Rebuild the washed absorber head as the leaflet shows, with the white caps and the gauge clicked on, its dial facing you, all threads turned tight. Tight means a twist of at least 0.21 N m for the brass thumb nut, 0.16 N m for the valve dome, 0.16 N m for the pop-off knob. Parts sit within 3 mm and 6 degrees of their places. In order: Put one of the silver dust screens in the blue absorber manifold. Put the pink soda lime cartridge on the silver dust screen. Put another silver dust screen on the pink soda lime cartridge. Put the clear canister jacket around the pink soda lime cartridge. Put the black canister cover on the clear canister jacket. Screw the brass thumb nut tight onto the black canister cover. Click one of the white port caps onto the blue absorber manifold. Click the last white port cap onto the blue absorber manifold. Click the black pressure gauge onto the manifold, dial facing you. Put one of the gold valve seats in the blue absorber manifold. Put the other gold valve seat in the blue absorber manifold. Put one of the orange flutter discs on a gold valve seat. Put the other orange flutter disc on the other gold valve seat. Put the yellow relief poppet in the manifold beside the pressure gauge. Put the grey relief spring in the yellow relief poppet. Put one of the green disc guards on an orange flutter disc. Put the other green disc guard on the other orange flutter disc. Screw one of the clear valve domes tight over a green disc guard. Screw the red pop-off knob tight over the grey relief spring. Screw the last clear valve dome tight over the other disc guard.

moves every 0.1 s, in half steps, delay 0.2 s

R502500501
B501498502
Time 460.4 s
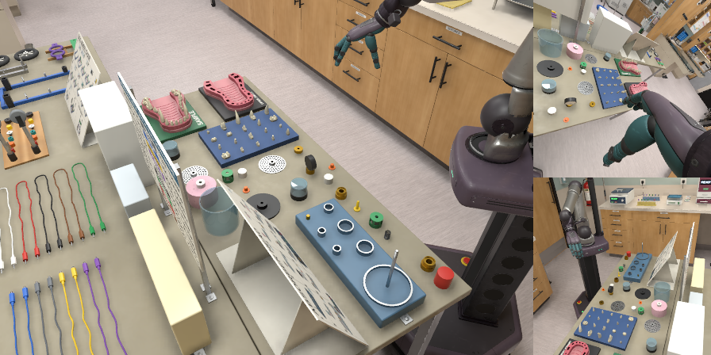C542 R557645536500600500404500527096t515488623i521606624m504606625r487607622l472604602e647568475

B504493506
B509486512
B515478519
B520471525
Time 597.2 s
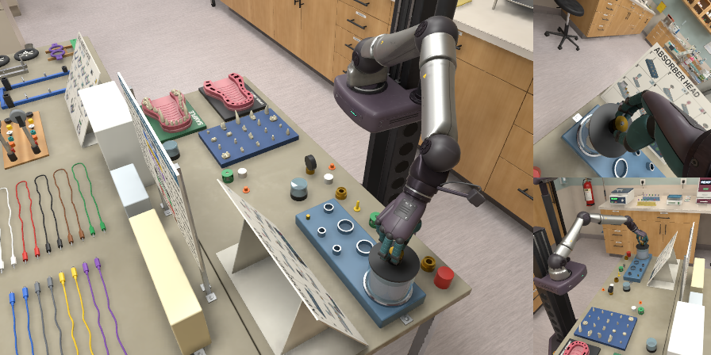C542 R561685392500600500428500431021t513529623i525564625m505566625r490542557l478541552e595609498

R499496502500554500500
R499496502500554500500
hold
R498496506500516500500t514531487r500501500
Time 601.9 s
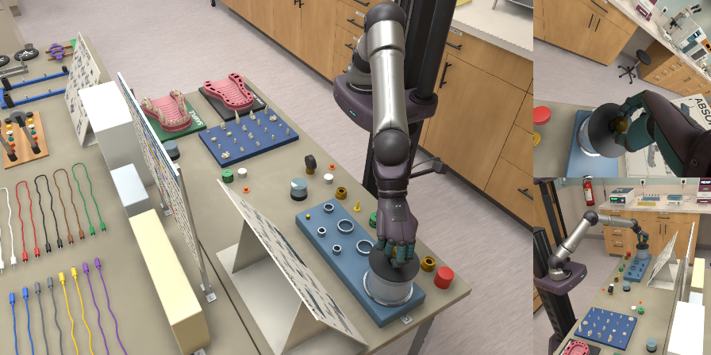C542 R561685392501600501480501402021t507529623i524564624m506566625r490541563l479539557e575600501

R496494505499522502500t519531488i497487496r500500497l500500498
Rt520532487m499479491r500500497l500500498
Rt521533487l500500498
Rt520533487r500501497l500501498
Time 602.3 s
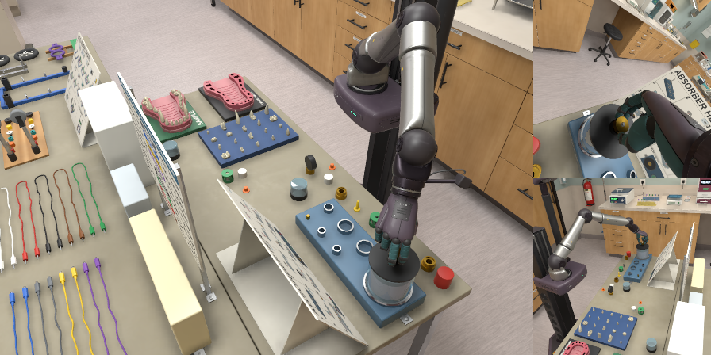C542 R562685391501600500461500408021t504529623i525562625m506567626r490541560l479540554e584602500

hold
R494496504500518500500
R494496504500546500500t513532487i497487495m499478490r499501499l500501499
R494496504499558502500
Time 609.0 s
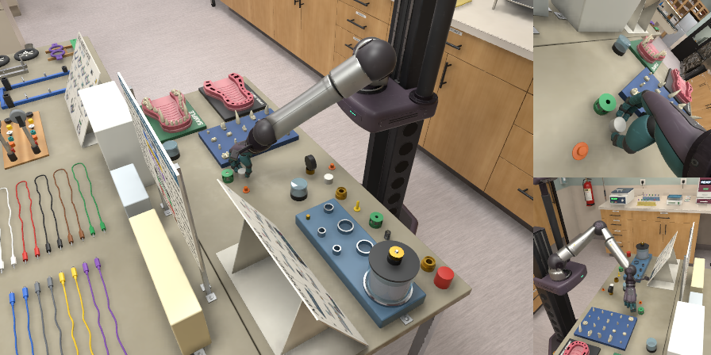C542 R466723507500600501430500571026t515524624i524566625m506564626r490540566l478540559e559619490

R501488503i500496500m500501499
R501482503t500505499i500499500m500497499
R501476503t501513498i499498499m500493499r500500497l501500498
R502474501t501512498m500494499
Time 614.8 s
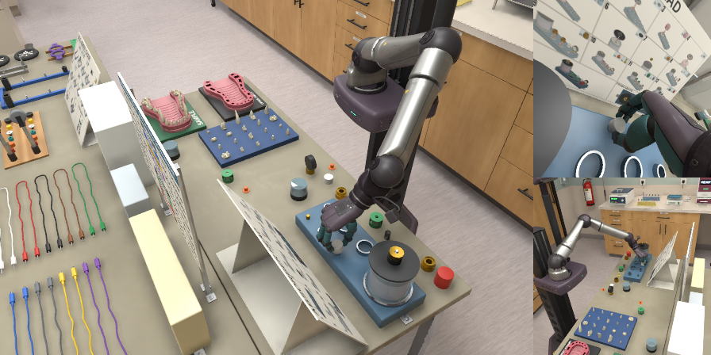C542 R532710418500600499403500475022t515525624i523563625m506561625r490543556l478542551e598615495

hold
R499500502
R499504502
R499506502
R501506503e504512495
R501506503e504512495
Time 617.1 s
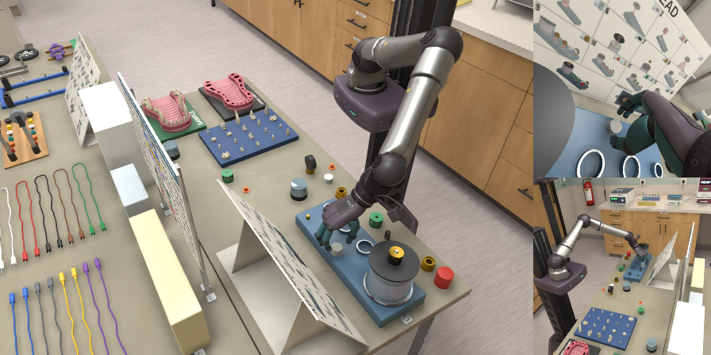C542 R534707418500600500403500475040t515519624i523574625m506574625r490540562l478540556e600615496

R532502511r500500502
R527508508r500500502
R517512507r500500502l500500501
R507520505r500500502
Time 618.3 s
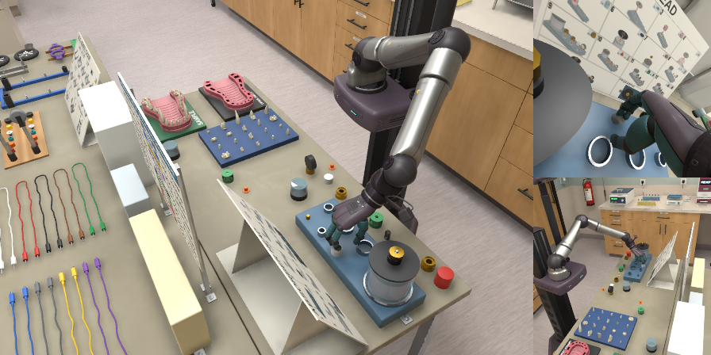C542 R539710419497600498403497475036t515520624i523570624m506571623r490540566l479539560e605617497

R502490505i501507502m501506503
R497482503m501505502
R485480500i501505501
R474480496i500499500m500501500
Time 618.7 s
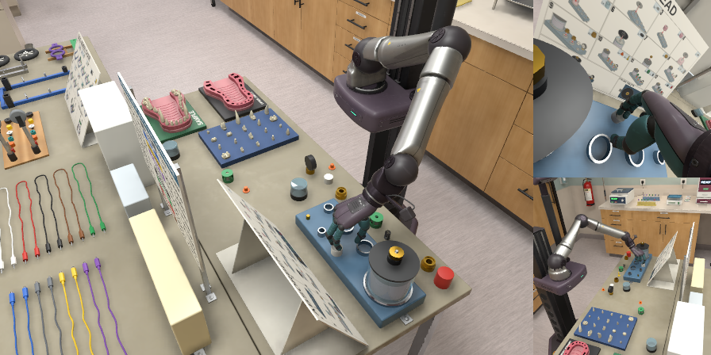C542 R540709419499600500403499475041t515520624i524576626m507576626r490540566l479539560e604615497

R464490494i500497499m499498499
R462500492m499497499
R470514495i500498499
R484522498
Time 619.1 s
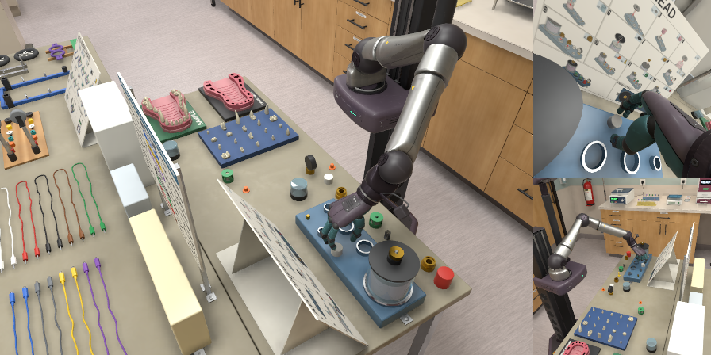C542 R534707418500600500403500475040t515520624i524574625m506575626r490540566l479539560e600614496

R496528500
R501528503
R503522503
R503514503
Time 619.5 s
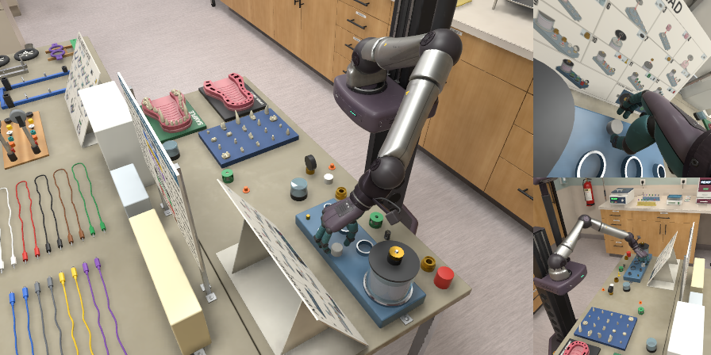C542 R533712417500600500403500475039t515520624i524573625m506574626r490540566l479539560e599617494

hold
hold
hold
Rt500504500i500496500m500494499
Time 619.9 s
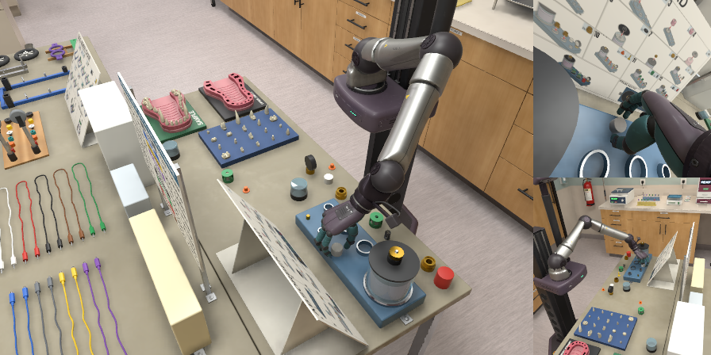C542 R533713418500600500403500475039t515520624i524573625m506574626r490540566l479539560e599618494

R499496502
R499498502t500504500i500496500m500495500
Rt500504500i500496500m500496500
Rt500504500i500496500m500496500
Rt500504500i500496500m500495500
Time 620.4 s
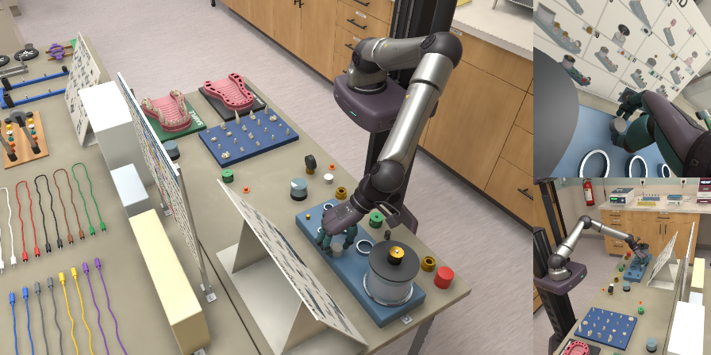C542 R533713417500600500403500475029t515524624i524568625m506567625r490540566l479539560e599618494

R501498503t500499500i500496500m500495500
R501496503i500496500m500501500
R501496503t500503499i499500500m500499499
Rt500509498i499499499m500497498r500500499l500500499
R501496503t500510498i499497499m500495498r500500497l501500497
Ri499496499
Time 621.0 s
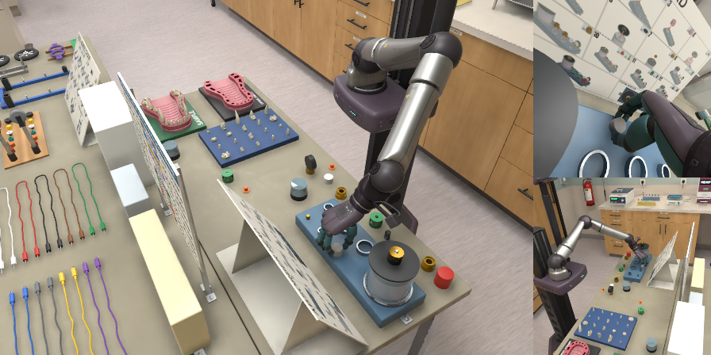C542 R533713418500600500403500475024t515526624i524565625m506565625r490540565l478539559e599618494

Rm500495499r500500497l501501497
Rt500509498i499495498m500494498r500500497
Rt500510498l500500498
Rt500511498i500494499m500493498r500500497l500500498
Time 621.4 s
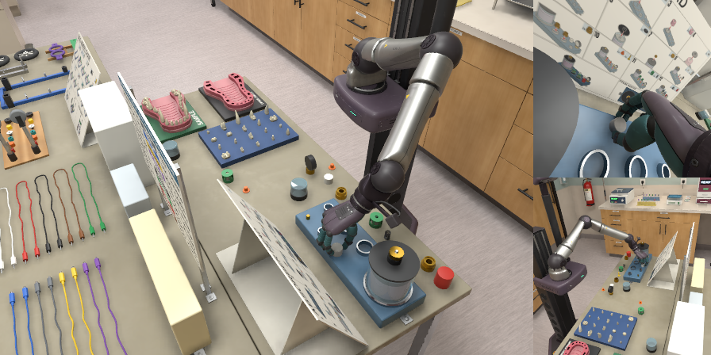C542 R533713418500600500403500475023t515526624i523565625m506565625r490540561l479540555e599618494

Rt500506499i500497500m500497499r500500499l500500499
R501498503t500500499i499500500m500501500r500500501l500500501
Rt500498500i499503500m500503500
Rt500496500i500505500m500504500
R500488504500502500500t500490500i500511500m500512500r500500502l501500502
R503466508500504500500t500492500m500510500r500500503l500500502
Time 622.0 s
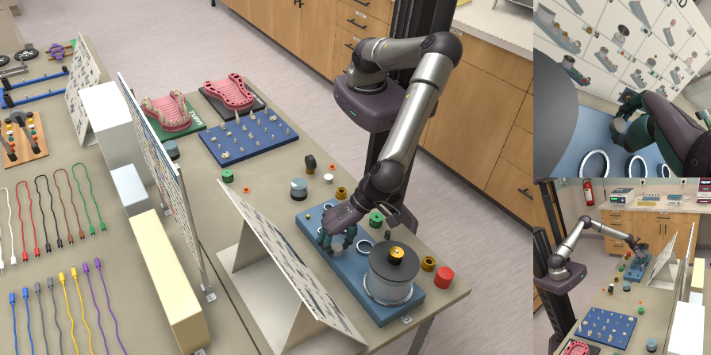C542 R533713417500600500403500475027t515524624i523567625m506567626r490540561l478540555e599618494

R509454525500514500500t500496500i500506500r500501503
R521458556500528500500r500500502l500500502
R530474583500540500500r500500502l501499502
R535488597500548500500l500500501
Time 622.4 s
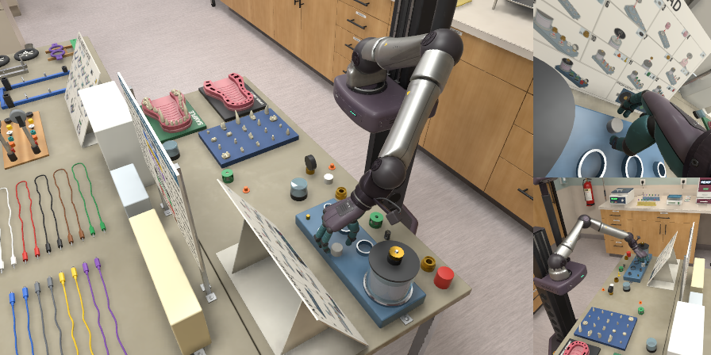C542 R534708419500600500402500479045t515517624i523577625m506577626r490540564l478540557e601614497

R534496599500552500500l500500501
R533502597500552500500r500500501l500500501
R532504594502552501500
R528504593503552499500
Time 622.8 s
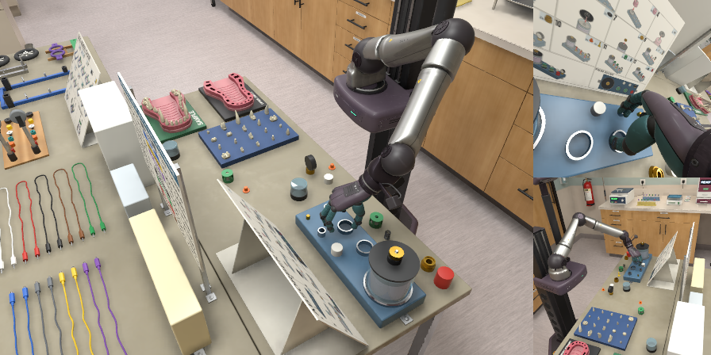C542 R539706434500600500400500505045t515517624i523577625m506577626r490540565l478540559e610612502

R524504593503552499500e534504518
R515504592500552500500
R511506592500552500500
R505506592500552500500
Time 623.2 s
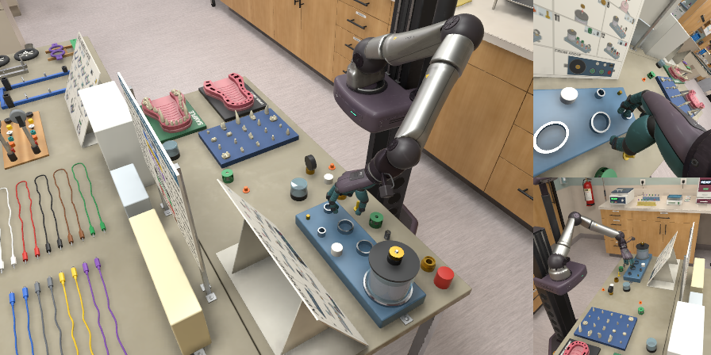C542 R543707449500600500406500533045t515517624i523577625m506577626r490540566l479539560e616612506

R498504592501552498500e488480508
R492504591503552499500e481474505
R488504592500552500500
R482504594502550501500
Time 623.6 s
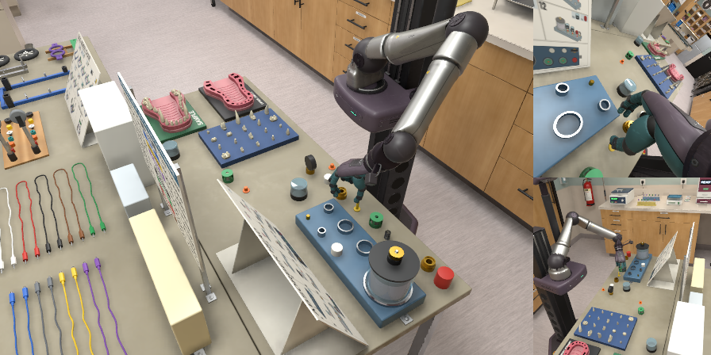C542 R544708465500600500421501562045t515517624i523577625m506577626r490540566l479539560e616609508

R478506594500552500500
R475506596501552498500
R472510599500552500500
R473516601500550500500
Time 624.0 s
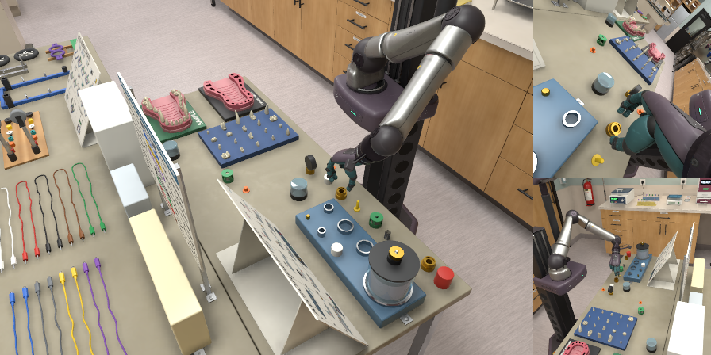C542 R541709480500600500442500582045t515517624i523577625m506577626r490540566l479539560e613607508

R476526589500546500500
R483538566500534500500
R491540539503522499500
R496528520502512501500
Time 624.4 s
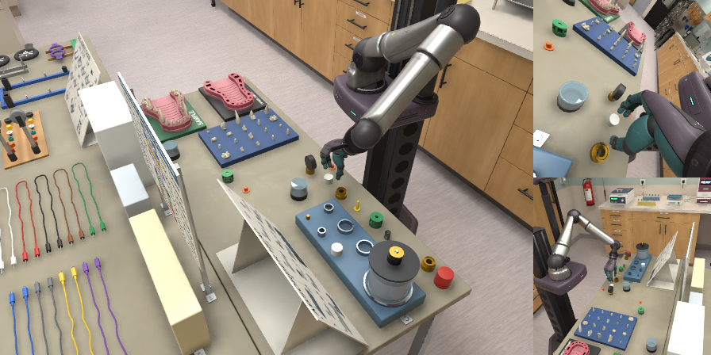C542 R537713494500600499465501594045t515517624i523577625m506577626r490540566l479539560e609607505

hold
hold
hold
hold
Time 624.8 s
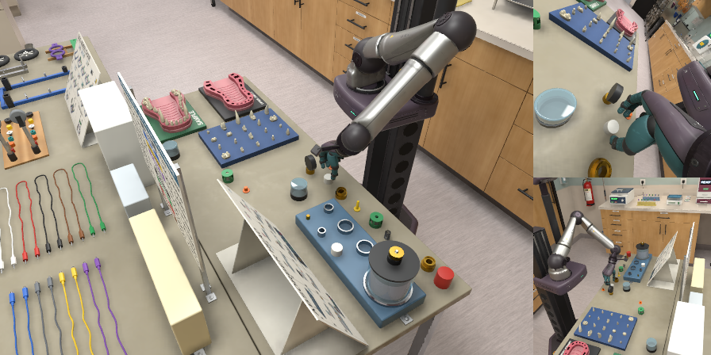C542 R536716497500600500470500596045t515517624i523577625m506577626r490540566l479539560e608609503

R499510502
R499522502
R499532502
R499534502
R499524502
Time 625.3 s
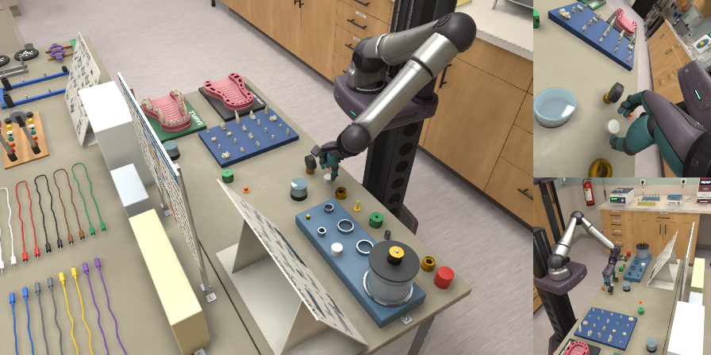C542 R536719497500600500470500595045t515517624i523577625m506577626r490540566l479539560e608611502

hold
R499504502499500497500
hold
hold
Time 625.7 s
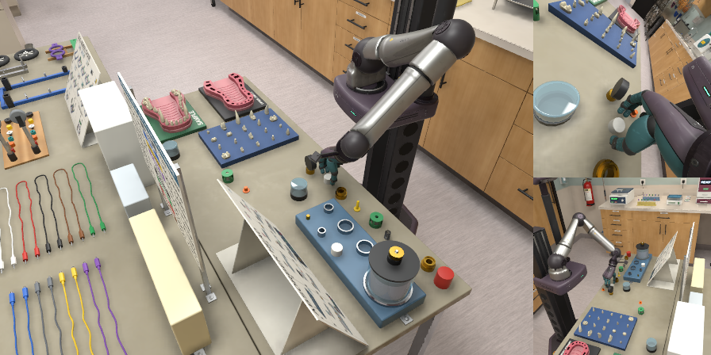C542 R536722497500600500470500595045t515517624i523577625m506577626r490540566l479539560e607613500

hold
R501502503499500502500t500505500i500495500m500494500
R501504503
R501506503t500505500i500495500m500494500
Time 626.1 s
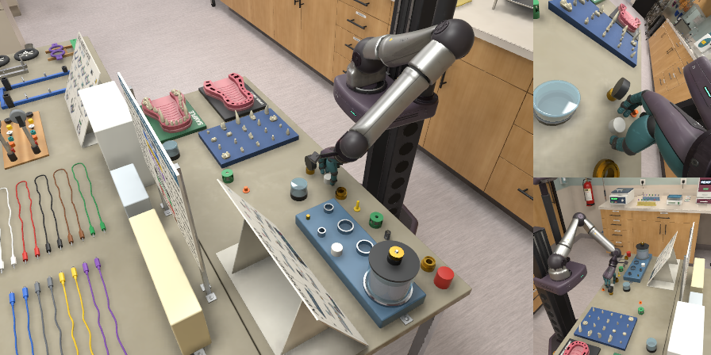C542 R536723497500600500470500595040t515519624i523574625m506574626r490540566l479539560e607613500

Rt500504500i500495500m500494500
Rt500504500i500495500m500494500
Rt500504500i500495500m500494500
Rt500504500i500495500m500494500
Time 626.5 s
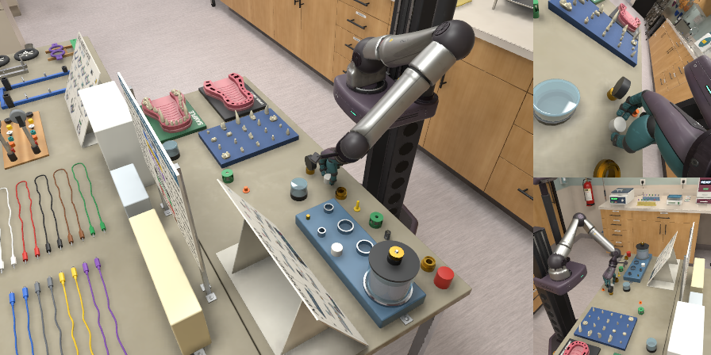C542 R536723497500600500470500595028t515524624i523568625m506566626r490540566l479539560e607613500

R499498502t500501500i500495500m500494500
Rt500503499i500498499m500498499
Rt500511498i500497499m500497498r500501498l500500498
R499494502t501518495i499495498m500494496r500500497l501500497
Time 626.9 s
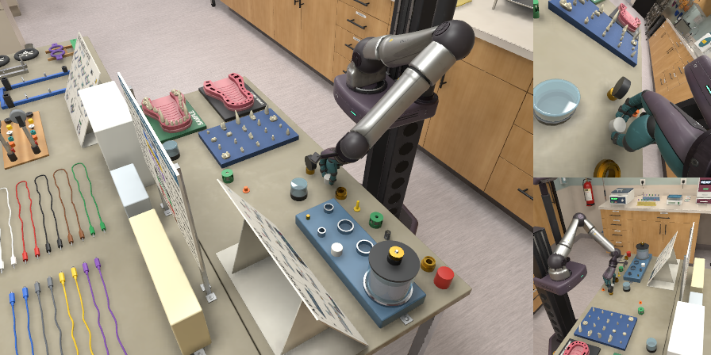C542 R536723497500600500470500595025t515524625i524564626m506563626r490540566l479539560e607613500

R499490502t501519495i499493498m499492497r500500497
R499482502i499491497m499491496r500500497l501501497
R501478503r500500497
R501474503r500500497l500500498
